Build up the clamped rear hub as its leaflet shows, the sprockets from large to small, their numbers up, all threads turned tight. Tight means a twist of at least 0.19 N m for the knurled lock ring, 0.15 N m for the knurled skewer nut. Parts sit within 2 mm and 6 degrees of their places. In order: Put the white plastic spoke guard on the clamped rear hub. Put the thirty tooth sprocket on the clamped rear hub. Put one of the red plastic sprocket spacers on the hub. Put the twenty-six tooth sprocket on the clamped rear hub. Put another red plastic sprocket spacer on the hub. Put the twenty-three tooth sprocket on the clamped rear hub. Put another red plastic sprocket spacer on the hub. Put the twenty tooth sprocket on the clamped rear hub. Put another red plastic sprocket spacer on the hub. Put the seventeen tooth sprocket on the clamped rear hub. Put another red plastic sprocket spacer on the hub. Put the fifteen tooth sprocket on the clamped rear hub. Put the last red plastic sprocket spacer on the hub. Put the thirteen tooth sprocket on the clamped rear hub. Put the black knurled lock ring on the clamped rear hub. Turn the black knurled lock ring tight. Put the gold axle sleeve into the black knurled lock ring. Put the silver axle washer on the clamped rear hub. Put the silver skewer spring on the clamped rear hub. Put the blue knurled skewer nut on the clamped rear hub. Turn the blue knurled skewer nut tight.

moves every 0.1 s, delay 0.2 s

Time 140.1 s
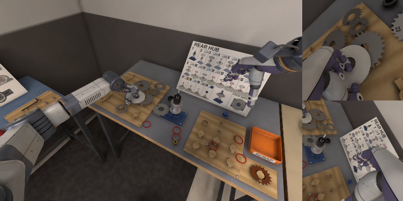C545 R565569331500600500486500599096t515488623i521606624m504606625r487607622l472604602e631540254 L473643394499600496447496415015t517475607i518434608m506455563r490458556l478458551e406592314 E513545

hold
hold
hold
hold
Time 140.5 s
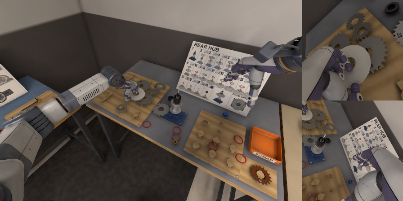C545 R565569331500600500486500599096t515488623i521606624m504606625r487607622l472604602e631540254 L473637394499600496448496415015t517475607i518434608m506455563r490457556l478458551e405591315 E513545

hold
L501500500
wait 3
R481500510493509507500 L501495482499500499500
R463500520486519514500 L502490463498499498500
R451501526482524517500e468490552 L501491453497499497500
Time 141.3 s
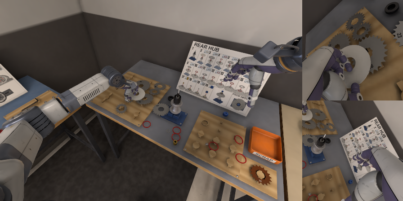C545 R565569331500600500487500599096t515488623i521606624m504606625r487607622l472604602e631540254 L473637394499600495448495415015t517475607i518434608m506455563r490457556l478458551e405591315 E513545

R450501526482525517500e466491547 L501497453497499496500
R452503524483524517500e466496542 L502508454497499495500
R455506523484524517500e467501537 L503516457497499496500
R457513522483525518500e470507532 L503520466497499497500
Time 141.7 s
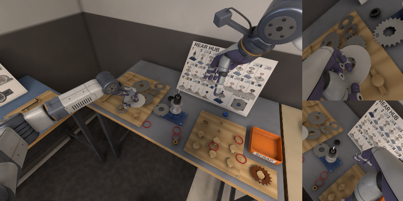C545 R548569339476596482513521597096t515488623i521606624m504606625r487607622l472604602e621536272 L474635378502600493448495414015t517475607i518434608m506455563r490457556l478458551e396591308 E513545

R459519521483525517500 L502519479
R463527519483525518500 L500518489499500499500
R468533516483524517500 L500515496
R470539514483524518500 L500510499
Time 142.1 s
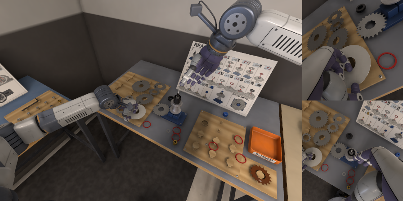C545 R527575349443578474537552577096t515488623i521606624m504606625r487607622l472604602e608539286 L475643363507599490449495414015t517475607i518434608m506455563r490457556l478458551e390593301 E513545

R470541513483525517500 L501507500
R469544513483525518500e485532511
R468544513483525517500
R468544513483525517500 Lt501491495i501509497
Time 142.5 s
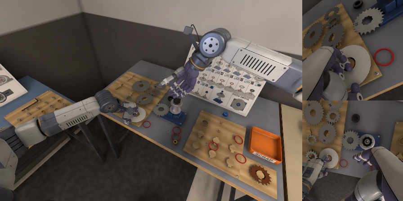C545 R515587354421559480543574551096t515488623i521606624m504606625r487607622l472604602e601551293 L475647363507599489449495414015t517475607i518434608m506455563r490457556l478458551e390595300 E513545

R468544512482525517500 Lt501492496i500507498m500500501r500500501l501500501
R468543513483525518500 Lt501496497i500504499m500500502r500501502l501501502
R470541512484523517500 Lm500501504r500502503l501501503
R480527507490515511500
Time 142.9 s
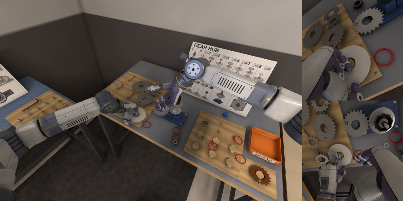C545 R501605361406535499534592517096t515488623i521606624m504606625r487607622l472604602e595566296 L475647363507599490449495414015t518475607i518433608m506455563r490457556l478458551e390595300 E513545

R492510503496506504500 Lm500500503r500501503l500501502
hold
R501500500
hold
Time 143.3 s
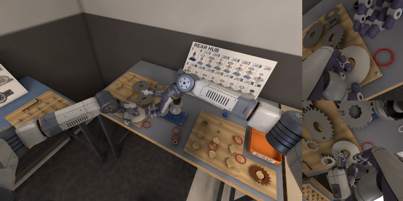C545 R493615364403520516520598496096t515488623i521606624m504606625r487607622l472604602e589576296 L475647363507599490449495414015t518474607i517433608m506456567r490459559l479459554e390595300 E513545

Lt499497498m500501501r500500501l501500501
Lt499498499i500504499m500500501
Lt500499500i500501500r501500500l501500500
Lt500501500i500499500m500499499r500500499l500500499
Lt500504500i500497500m500500499
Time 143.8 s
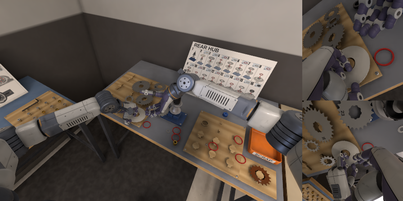C545 R493615364403520516520598496096t515488623i521606624m504606625r487607622l472604602e589576296 L475647363507599490449495414015t518474607i517433608m506456568r490459561l479460555e390595300 E513545

Lt500506500i500494500
Lt499505500i499492500m500501503r500500502l500500502
Li499492500m500501505r500501504l500500503
Li499494500m500500505r500501504
